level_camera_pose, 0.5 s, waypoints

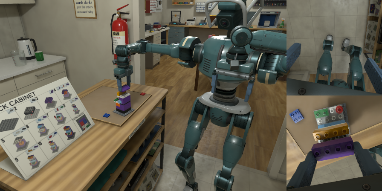R -114 439 1042, 0 100 0, 60 0 80, 62. L 318 312 664, 0 100 0, -77 0 64, 110. Base. Camera 613, -1 43 90, 100 1 0
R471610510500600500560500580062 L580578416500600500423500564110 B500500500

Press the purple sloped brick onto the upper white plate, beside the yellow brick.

R472614510500600500560500580052 B501500500
